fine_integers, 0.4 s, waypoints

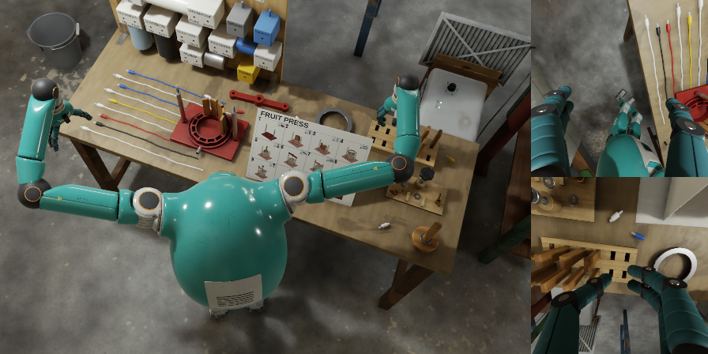R 320 -642 198, 0 1 -100, 33 94 1, 21, tips 0 -20 145, 12 19 146, -12 19 146. L 360 469 315, 1 0 -100, 64 -77 1, 126, tips 0 75 145, 12 -74 147, -12 -74 147. Base. Camera -593 0 1771, 43 -9 -90, -15 -99 3
31963,-64218,19770,-5261,-30950,-202,2127,0,-1964,14548,1151,1890,14639,-1152,1855,14618,36048,46934,31537,29456,10720,189,12610,0,7514,14544,1151,-7404,14655,-1152,-7404,14655,0,0,0

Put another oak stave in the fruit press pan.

29701,-69739,17370,-7988,-30377,-56,2079,0,-1961,14554,1151,1822,14625,-1151,1866,14613,36143,47023,31438,29464,10720,177,12610,0,7514,14544,1151,-7404,14655,-1151,-7404,14655,4,-7,1
